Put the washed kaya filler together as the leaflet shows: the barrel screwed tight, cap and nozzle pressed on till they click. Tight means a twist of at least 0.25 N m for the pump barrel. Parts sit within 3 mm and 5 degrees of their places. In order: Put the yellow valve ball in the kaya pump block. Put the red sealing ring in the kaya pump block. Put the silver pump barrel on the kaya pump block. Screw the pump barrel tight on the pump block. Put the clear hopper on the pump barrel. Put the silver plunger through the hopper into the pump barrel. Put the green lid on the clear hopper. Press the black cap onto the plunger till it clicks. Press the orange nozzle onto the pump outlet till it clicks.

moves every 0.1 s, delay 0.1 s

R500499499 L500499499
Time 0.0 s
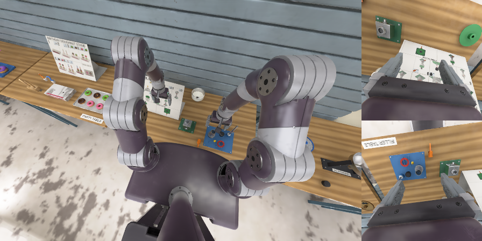C564 R556662323500600500402500522094e557542293 L473668370500600500403500523094e470554329

B501505497
B504518491
B508533484
B511543480
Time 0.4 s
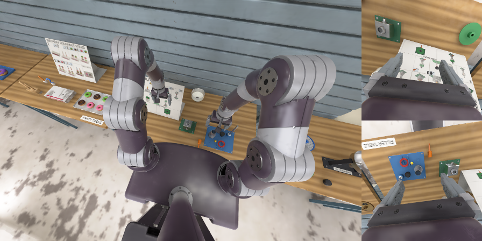C564 R555662323499600500402499522094e555542294 L472668371499600500403499523094e469554330

B511543480
B509535483
B505519490
hold
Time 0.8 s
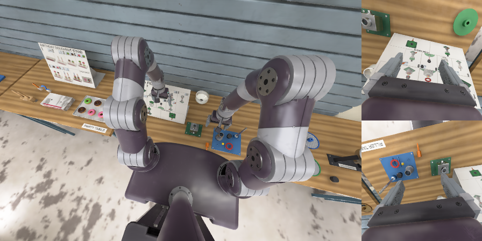C564 R557662322501600500402501522094e561542291 L474669369500600500403500523094e474554327

hold
hold
hold
hold
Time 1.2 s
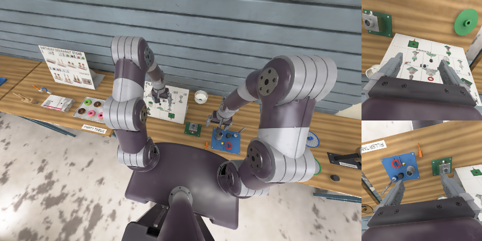C564 R555662323500600500402500522094e555542294 L472668370499600500403499523094e469554330

hold
hold
hold
hold
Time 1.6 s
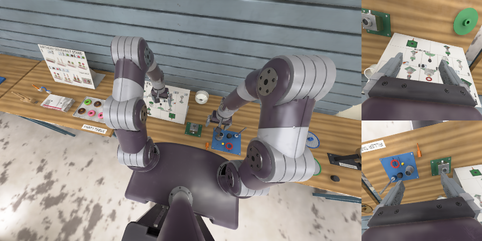C564 R556662323500600500402500522094e557542293 L473668370500600500403500523094e470554329

hold
R506510498500491500460
R513521496500480500460
R521532494500470500460
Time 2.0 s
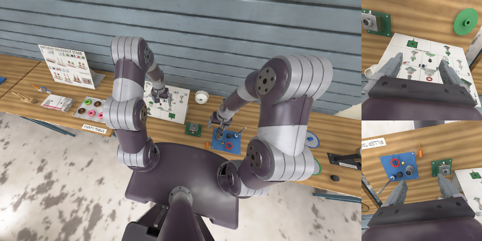C564 R558665322500600500401500513064e557543294 L473668370500600500403500523094e471554330

R527540492501465500480
R529544490501472500500
R529545490501483500500
R528545491500492499500
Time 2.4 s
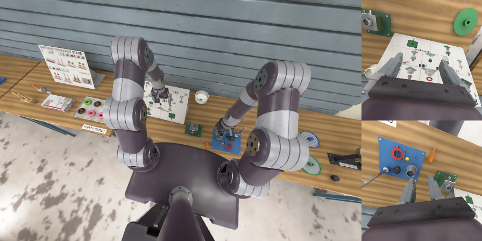C564 R568682320499600500404499472034e565554305 L473668370500600500403500523094e470554329

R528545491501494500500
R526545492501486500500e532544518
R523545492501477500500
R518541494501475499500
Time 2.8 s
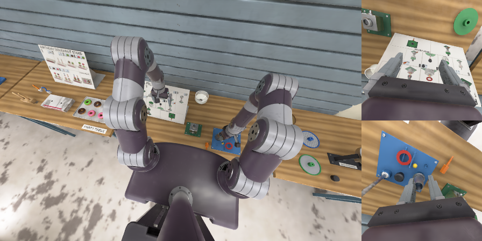C564 R580702317499600499410499456034e578573314 L473669370500600500403500523094e470554329

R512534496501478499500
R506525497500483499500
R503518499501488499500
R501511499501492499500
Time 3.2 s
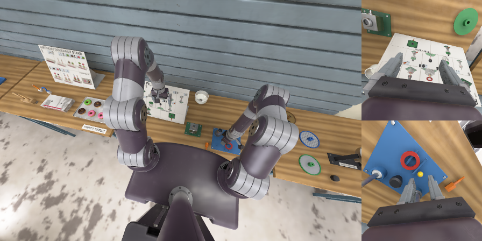C564 R584716315499600499427499432034e585588317 L473669370500600500403500523094e470554329

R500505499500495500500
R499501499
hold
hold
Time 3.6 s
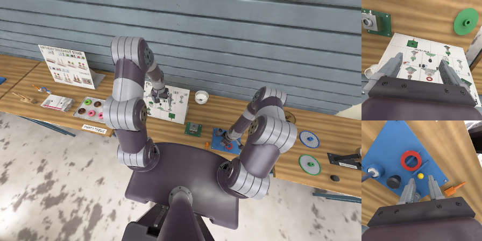C564 R584718315499600500431499427034e586591317 L473669370500600500403500523094e470554329

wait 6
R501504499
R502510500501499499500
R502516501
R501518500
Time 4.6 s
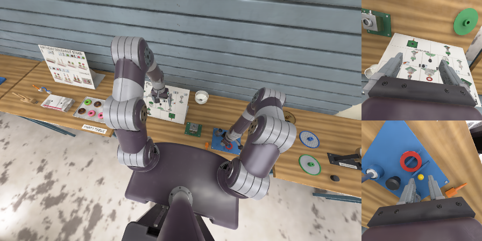C564 R585721315500600500432500427034e586595318 L473669370500600500403500523094e470554329

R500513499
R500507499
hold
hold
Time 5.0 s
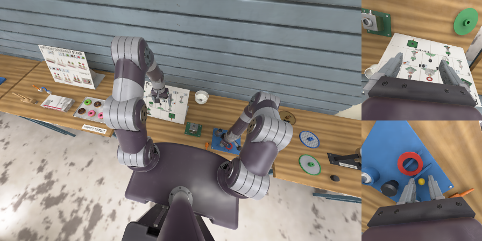C564 R585726315500600500432500427034e587599318 L473669370500600500403500523094e470554329

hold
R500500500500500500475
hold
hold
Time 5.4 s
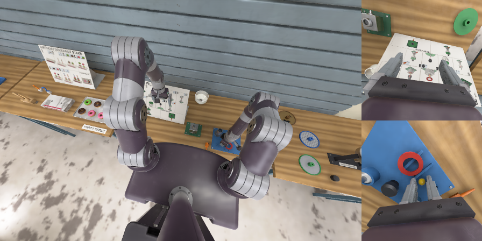C564 R585726316500600500432501427017e587599318 L473669370500600500403500523094e470554329

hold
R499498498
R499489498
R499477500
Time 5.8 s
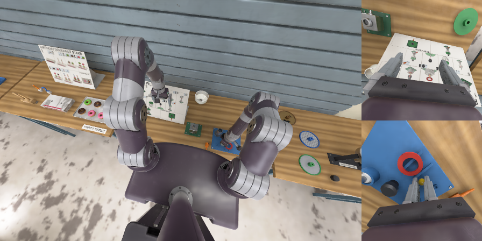C564 R585726315500600500432500427016e587599318 L473669370500600500403500523094e470554329

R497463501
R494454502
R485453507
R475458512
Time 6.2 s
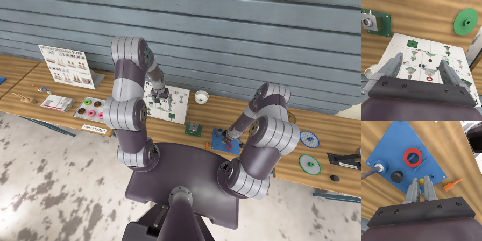C564 R583710316501600501432501427016e584585316 L473669370499600500403499523094e470554329

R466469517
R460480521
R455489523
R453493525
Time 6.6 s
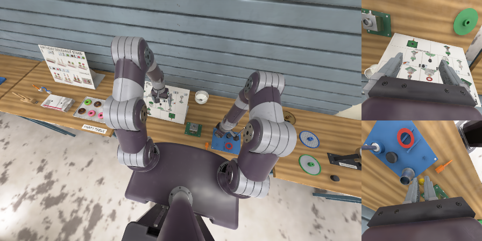C564 R566698325501600500432501427016e565571318 L473669370499600500403499523094e470554330

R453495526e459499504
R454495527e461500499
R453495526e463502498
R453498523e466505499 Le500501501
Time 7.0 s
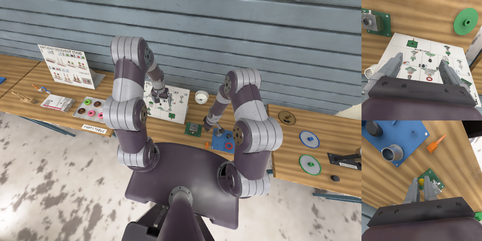C564 R549696334501600500432501427016e552571319 L473668370499600500403499523094e470554329

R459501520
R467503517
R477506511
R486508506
